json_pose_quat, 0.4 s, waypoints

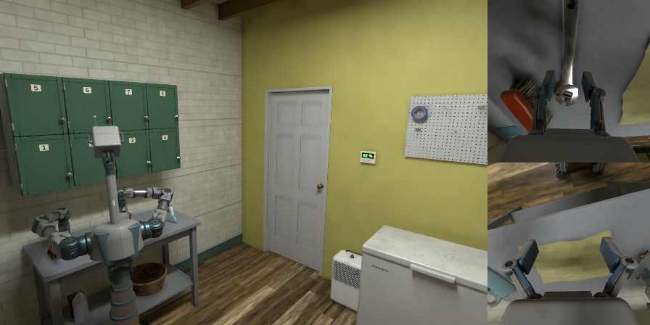R 368 -107 208, 0 0 -100, 0 100 0, 96. L 661 234 48, 1 0 -100, 1 -100 0, 44. Base. Camera -1666 288 1000, 80 -57 -19, -58 -81 0
{"right": {"position": [0.368, -0.107, 0.208], "rotation": [0.001, 0.000, -1.000, 0.000], "gripper": 0.096}, "left": {"position": [0.661, 0.234, 0.048], "rotation": [0.000, -1.000, -0.006, -0.003], "gripper": 0.044}, "base": [0.000, 0.000, 0.000]}

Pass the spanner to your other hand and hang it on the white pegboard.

{"right": {"position": [0.368, -0.106, 0.208]}, "left": {"position": [0.657, 0.234, 0.018], "rotation": [-0.001, -1.000, -0.004, -0.002]}}
